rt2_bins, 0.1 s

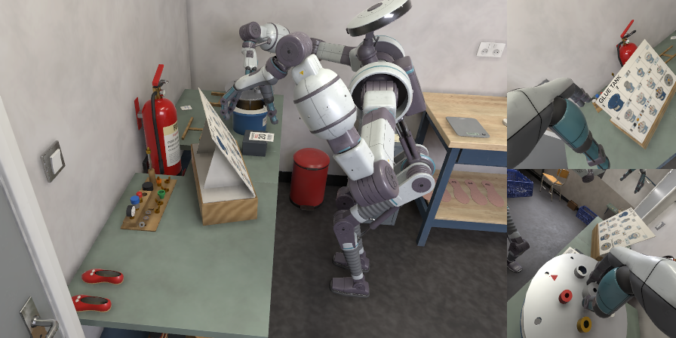R 666 -143 246, 4 0 -100, -19 98 0, 24, tips 23 35 153, 30 80 155, 6 80 154. L 472 621 464, 1 0 -100, -100 0 -1, 119, tips 21 14 152, 30 -130 154, 6 -130 154. Base. Camera 214 1681 1006, 19 -81 -56, -97 -24 3

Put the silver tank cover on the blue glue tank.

0 128 128 127 128 128 128 236 127 128 129 128 128 128 128 128 128 128 128 128 128 128 128 0 128 128 128 128 128 128 128 128 128 128 128 128
